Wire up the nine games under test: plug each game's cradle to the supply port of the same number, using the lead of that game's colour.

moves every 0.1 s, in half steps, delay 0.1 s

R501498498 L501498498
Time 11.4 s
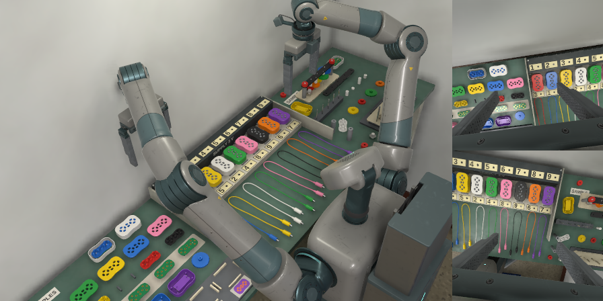C545 R545740566500600500565500576128e624706564 L429749502500600500565500576128e464708429

R501496498 L501496498
R501488498e496490502 L501490498e499494504
R500478497e496480502 L502478497e498482503
R501466496e496466502 L501466496e498468503
R501456496e496458502 L501454496e498460503
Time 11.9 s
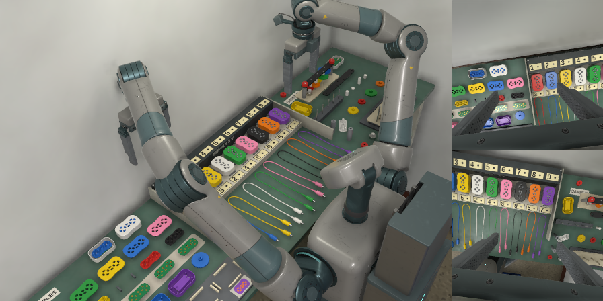C545 R545738566500600500565500576128e624703564 L429747502500600500565500576128e464705429

R502444497e494450501 L500446497e500454507
R501436498e493446500 L501436498e500452510
R501436498e493446500 L501438498e500450510
R501442498e494446501 L501442498e500450507
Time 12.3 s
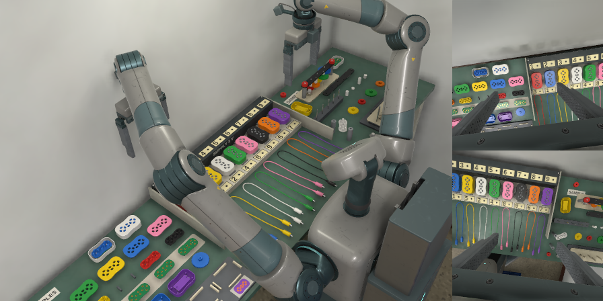C545 R545730566500600500565500576128e623697564 L429739502500600500565500576128e464698429

R500446497e496448502 L501448498e499450504
R500448497e496448502 L501448498e498450503
R501446496e496448502 L502446497e498450503
R502446497e497448500 L501444496e499450504
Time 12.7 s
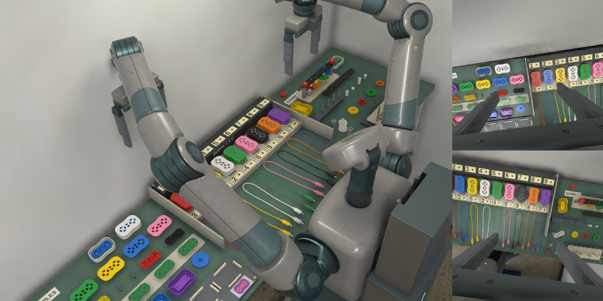C545 R545719566500600500565500576128e623685564 L429728502500600500565500576128e464686430

R502444497e496448499 L501444496e498452506
R501448498e496450502 L501448498e498452506
R500446497e496448502 L501448498e498452506
R500446497e496448502 L501448498e498450506
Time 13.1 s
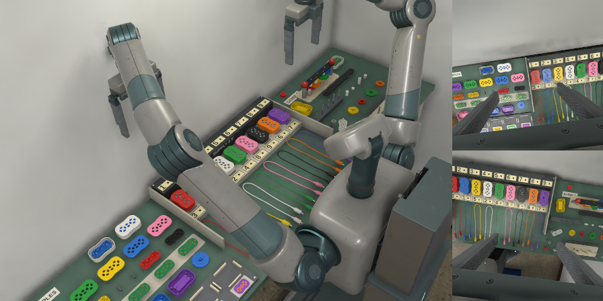C545 R546709566500600500565500576128e623675564 L429718502500600500565500576128e464677430

R501446498e494448501 L501446498e498450506
R502446497e496448502 L502446497e498452506
R502450497e496450502 L502448497e498452503
R502448497e496450502 L500448497e498452506
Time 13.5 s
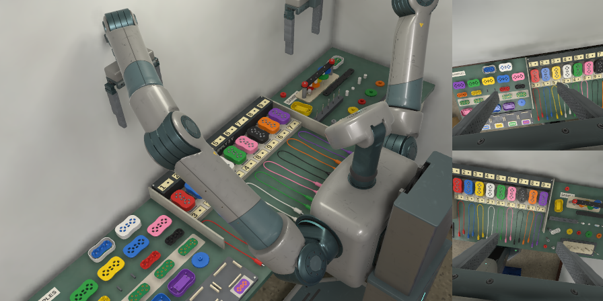C545 R545701566500600500565500576128e623668564 L429710502500600500565500576128e464670430

R500450497e496450502 L500450497e498452503
R500446497e494448501 L500446497e498452506
R500446497e494448501 L502446497e498452506
R502448497e496450502 L502448497e498452506
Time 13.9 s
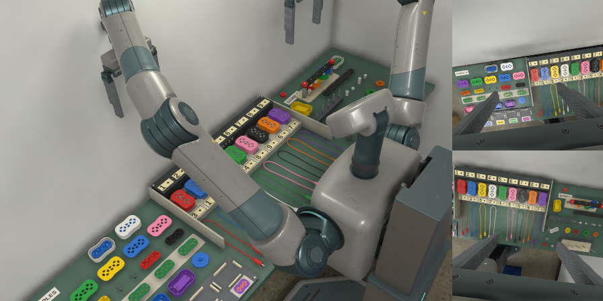C545 R545691566500600500565500576128e623657564 L429700502500600500565500576128e464659430

R502450497e496450502 L502450497e498452503
R501454498e498452503 L501456498e496452502
R501462498e499456504 L500462497e496456499
R501474498e499470504 L500474497e496470502
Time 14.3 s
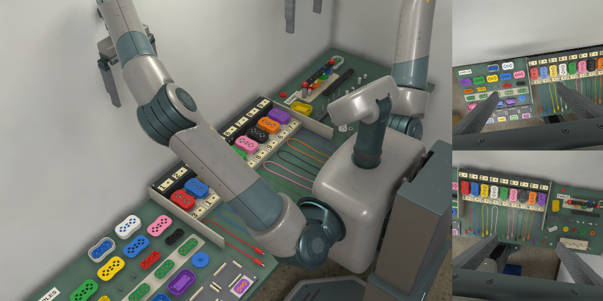C545 R545684566500600500565500576128e623650564 L429693502500600500565500576128e464652429

hold
hold
hold
B499500501
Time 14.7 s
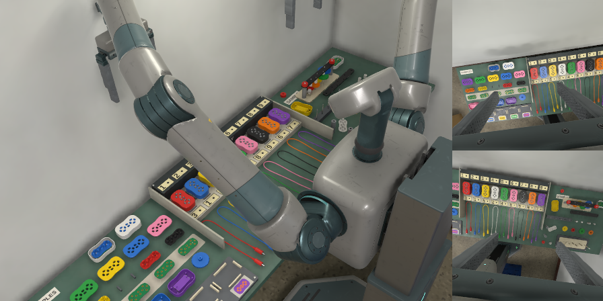C545 R545681566500600500565500576128e624647564 L429690502500600500565500576128e464648429

R501496496 B491500507
B477500518
L507494490 B462500530
B451500539
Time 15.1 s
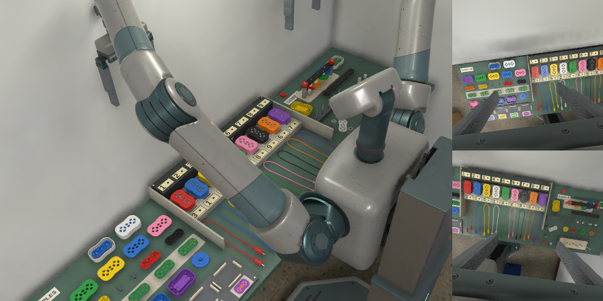C545 R545681562501600499562500579128e625646560 L430691494501600499562500579128e472647417

B445499543
B445499543
B451499540
B462500532
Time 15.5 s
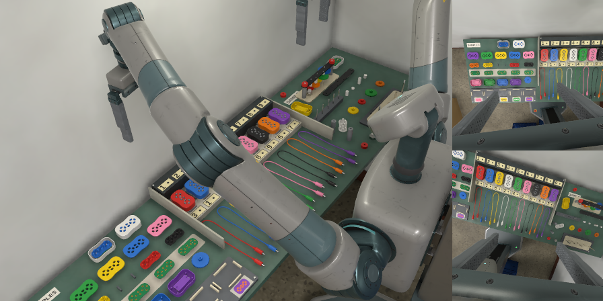C545 R550680541500600500553500585128e627646552 L444689461500600500553500585128e489647394

B476500520
B491500508
hold
hold
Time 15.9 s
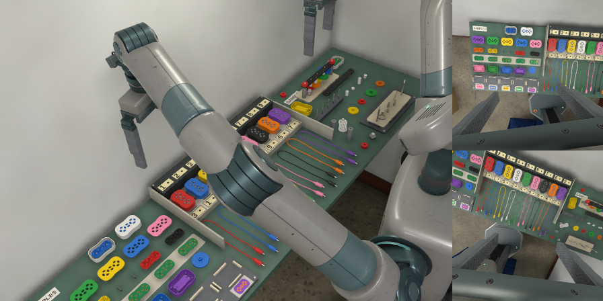C545 R551680532500600500547500588128e627646548 L451689445500600500547500588128e500648382

hold
hold
hold
hold
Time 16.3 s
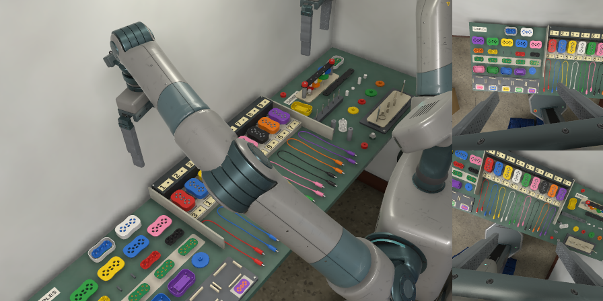C545 R551681533500600500547500588128e628646548 L450689446500600500547500588128e500648381

hold
hold
hold
hold
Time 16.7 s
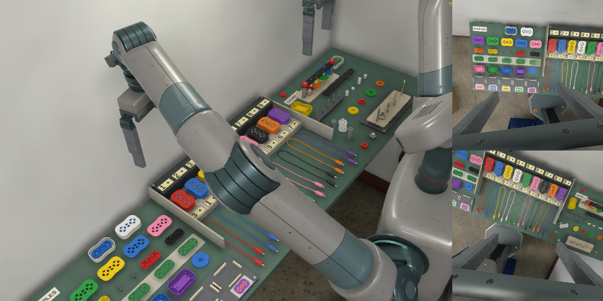C545 R550681533500600500547500588128e627646548 L450690446500600500547500588128e500648382

hold
R502500494500500500460 L503498492
R491510486498502496460e477506508 L503500480e490508483
R479522472496502495460e459510512 L502500457e484510458
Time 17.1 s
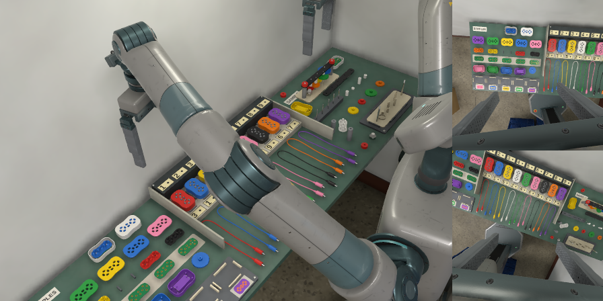C545 R551681533500600500547500588113e628646548 L450689446500600500547500588128e500648381

R465536451494502491460 L504498428
R454548435494504491460 L505498404
R445562421494504491476 L509498389e490516397
R441572413494504491500 L509498382e491522393
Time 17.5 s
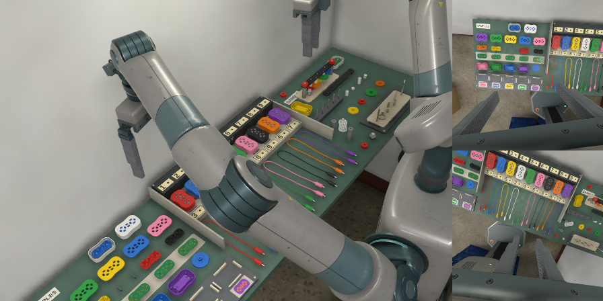C545 R544688525506600497549500587024e617647548 L451690433500600500547500588128e499649365

R436578409494504491500 L510498380e497524395
R435582411493504492500 L507498380e507520400
R436584412493504492500 L509498384e511520408
R438586413493504492500 L511498393e513520417
